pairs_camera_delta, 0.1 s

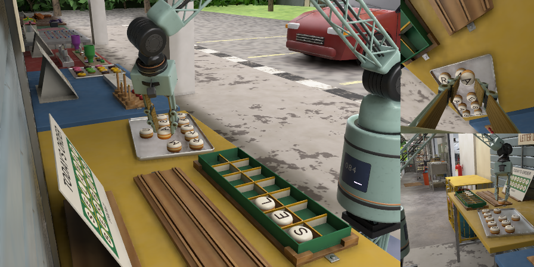R -122 -28 1268, 7 69 72, -98 -7 17, 48. Camera 532, -1 -93 -36

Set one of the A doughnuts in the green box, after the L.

position x=+36 y=+16 z=-40 rotation rx=+0.0 ry=+1.7 rz=-0.1 grip=-1
